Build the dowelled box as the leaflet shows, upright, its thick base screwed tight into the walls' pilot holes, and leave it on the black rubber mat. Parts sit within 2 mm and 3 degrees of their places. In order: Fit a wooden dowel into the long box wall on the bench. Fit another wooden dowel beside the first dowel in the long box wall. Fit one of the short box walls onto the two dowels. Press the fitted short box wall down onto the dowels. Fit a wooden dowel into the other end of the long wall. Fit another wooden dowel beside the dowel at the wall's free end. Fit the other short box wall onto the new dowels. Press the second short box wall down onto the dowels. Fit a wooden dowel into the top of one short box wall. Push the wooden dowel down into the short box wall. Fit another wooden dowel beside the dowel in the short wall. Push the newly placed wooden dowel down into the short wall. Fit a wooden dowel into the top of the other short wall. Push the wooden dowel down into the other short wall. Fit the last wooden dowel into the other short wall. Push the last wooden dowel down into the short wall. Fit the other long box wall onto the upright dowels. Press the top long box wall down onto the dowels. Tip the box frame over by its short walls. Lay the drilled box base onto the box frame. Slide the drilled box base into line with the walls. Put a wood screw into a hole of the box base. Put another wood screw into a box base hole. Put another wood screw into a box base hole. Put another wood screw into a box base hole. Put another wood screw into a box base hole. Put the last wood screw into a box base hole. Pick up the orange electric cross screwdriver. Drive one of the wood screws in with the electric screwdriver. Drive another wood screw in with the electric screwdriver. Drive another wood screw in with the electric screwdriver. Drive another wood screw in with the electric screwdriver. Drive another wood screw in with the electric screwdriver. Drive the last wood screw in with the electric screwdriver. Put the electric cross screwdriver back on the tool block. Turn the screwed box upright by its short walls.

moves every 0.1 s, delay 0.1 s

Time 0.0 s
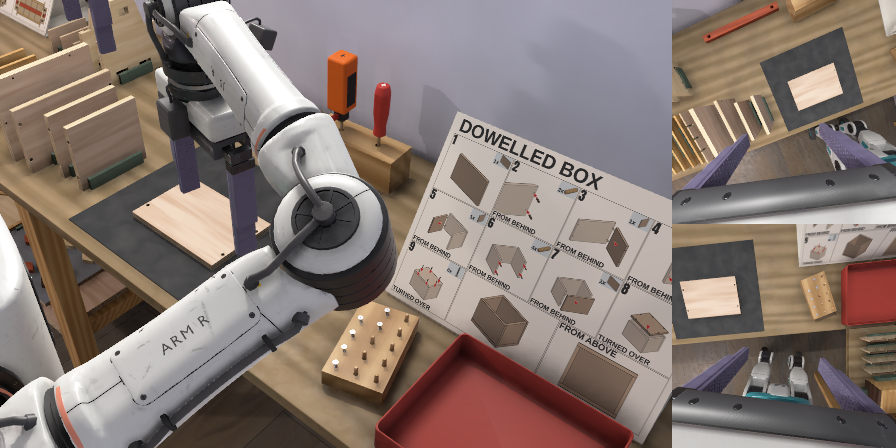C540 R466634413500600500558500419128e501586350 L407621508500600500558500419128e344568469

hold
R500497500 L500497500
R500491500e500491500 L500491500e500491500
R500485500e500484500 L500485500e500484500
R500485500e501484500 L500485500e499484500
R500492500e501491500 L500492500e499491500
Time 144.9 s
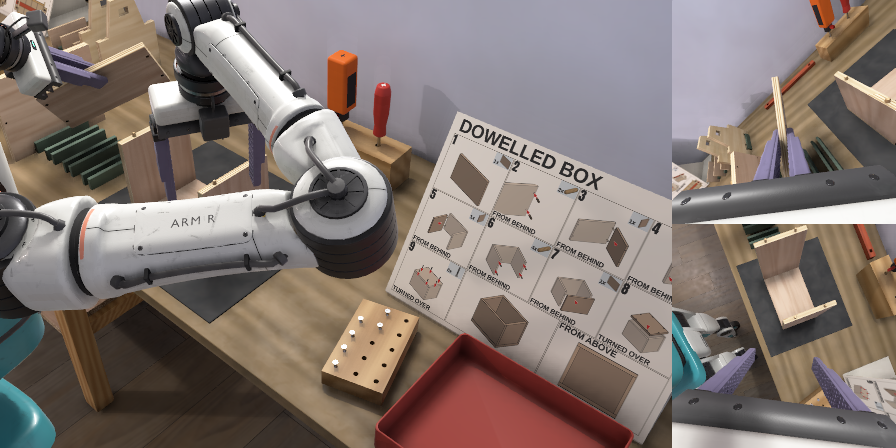C540 R460645443493598518594500534104e503595368 L400652531547559566541552425012e295622504

L527494477515510501500
L526494476515511501500
L525494475515511501500
L524494474515511501500
L524494474515511501500e521507501
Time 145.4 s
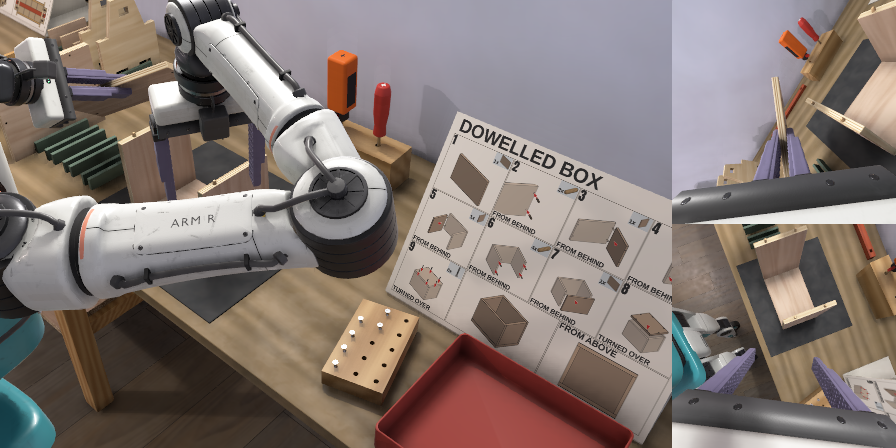C540 R460645443493598518594500534104e503595368 L414649518559541570526573436012e307628506

L523494473515511501500e523505500
L522494473516510501500e522506501
L521494473516510501500
L520494472515511502500
L519494472515511502500
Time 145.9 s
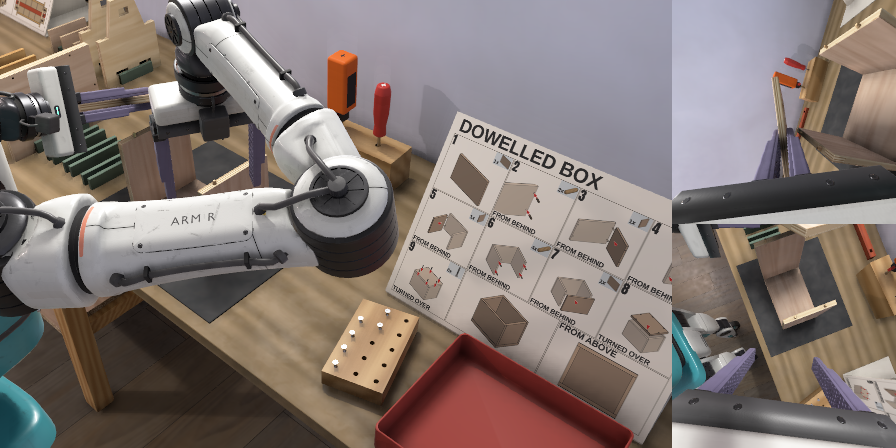C540 R460645443493598518594500534104e503595368 L426646503572522566513589456012e319632507

L519495472515511501500
L518497473515511501500e518500499
L517499474515510502500e516499500
L516502475515510502500e513500499
L514508477515510502500e509502498
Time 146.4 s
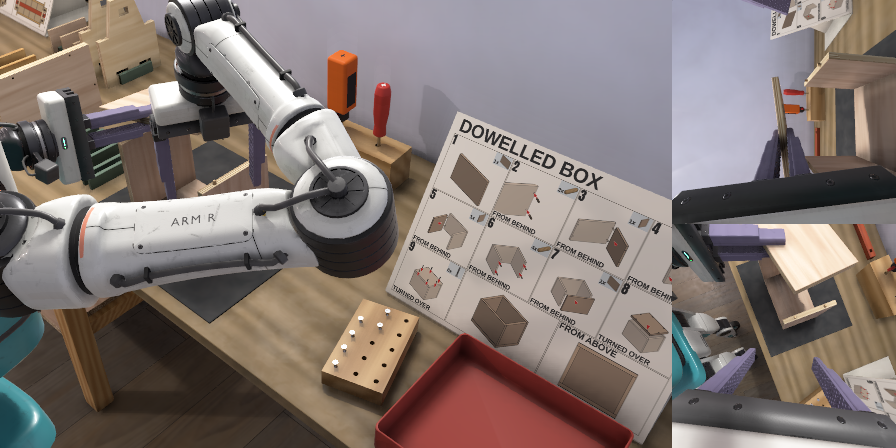C540 R460645443493598518594500534104e503595368 L436645488583507555503598482012e328634506

L511514480514510501500e504503499
L506520488510507501500e500506498
L502522495505504501500e498508496
L500514499e498504498
hold
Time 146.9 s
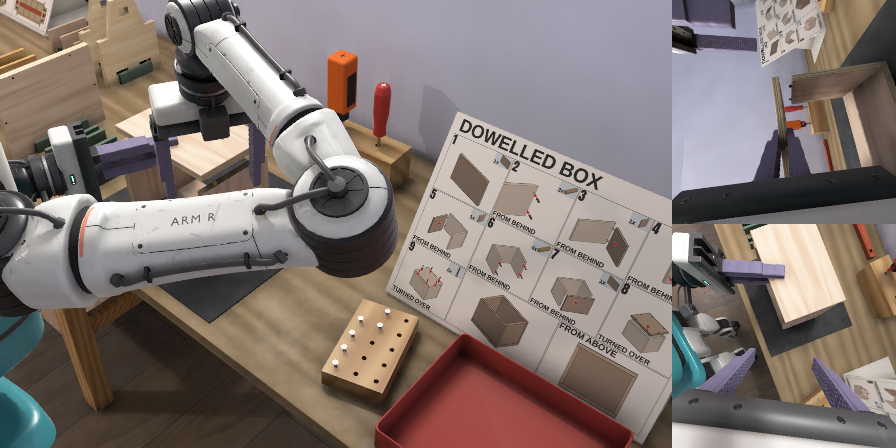C540 R460645443493598518594500534104e503595368 L440653481590500544500600500012e330636505

L500500500
L500499500
hold
L500499500501500499500
hold
hold
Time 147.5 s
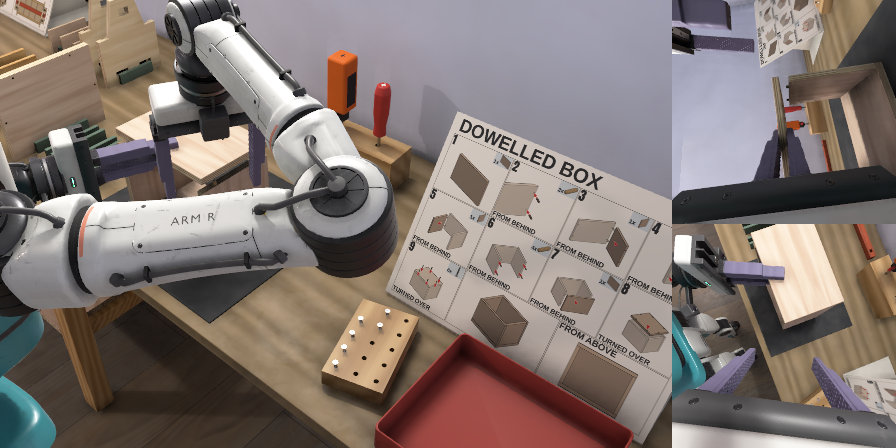C540 R460645443493598518594500534104e503595368 L440655481590500544500600500012e330637505

hold
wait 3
L499503501
L498507501501499500500
L499509501
L500507500
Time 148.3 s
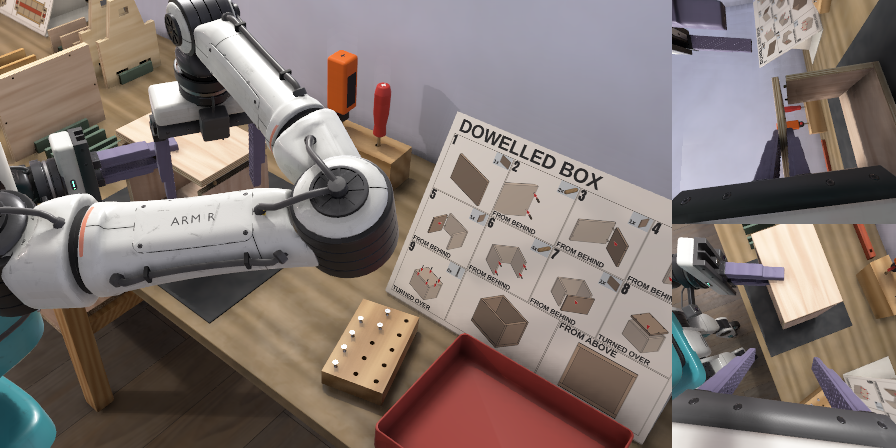C540 R460645443493598518594500534104e503595368 L440656481590500544500600500012e330638505

L500504500
hold
L500502501
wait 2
L500505501
L500507501
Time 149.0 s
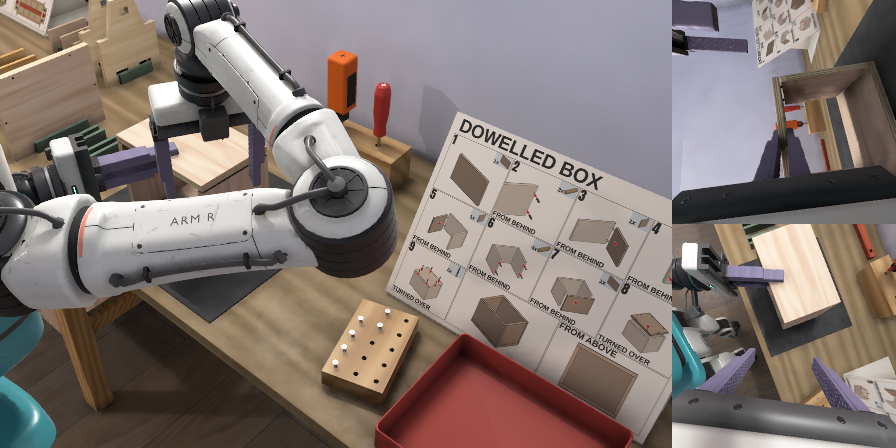C540 R460645443493598519594500534104e503595368 L440658481589499545500600501012e330639504

L500507501
L500507501
hold
hold
L500507501498500501522
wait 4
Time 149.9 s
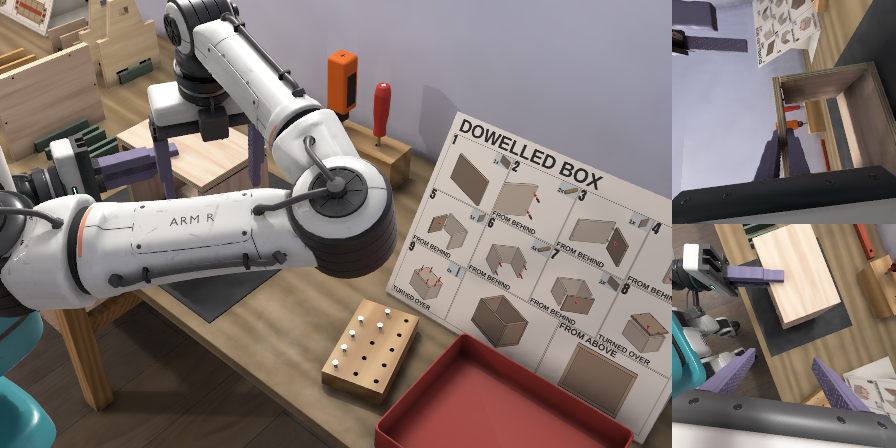C540 R460645443493598519594500534104e503595368 L440658481589499545501600501012e330639504

L500500499500500500500
hold
hold
hold
Le496505498
